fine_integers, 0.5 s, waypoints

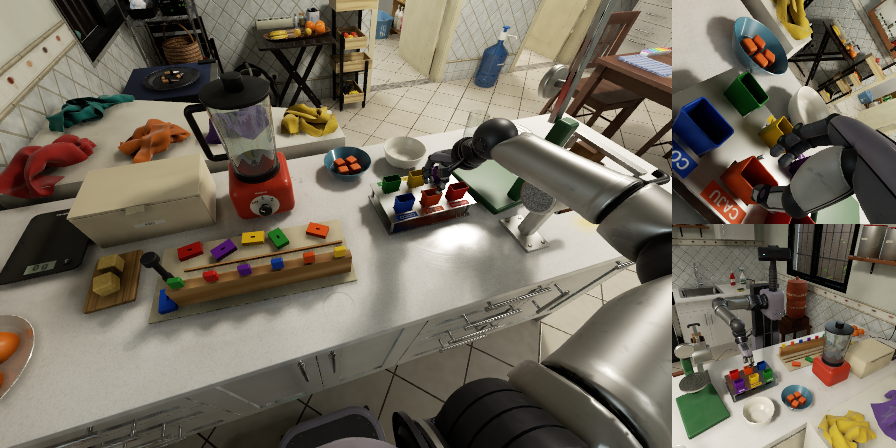R 533 -393 117, -4 -2 -100, 100 3 -4, 29, tips 13 16 105, 20 58 105, 6 58 106, -8 36 47. Base. Head -16 50. Camera 124 -25 563, 61 -18 -77, -28 -96 0
53335,-39302,11684,-21791,-22420,566,2924,1331,1612,10475,2036,5796,10521,566,5796,10557,-820,3637,4693,0,0,0,-2826,8798

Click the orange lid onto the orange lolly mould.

53932,-29025,15745,-24161,-20023,410,4220,1314,1229,10477,2030,6615,10515,565,6686,10548,-816,3421,5495,-20,-14,0,-2824,8795
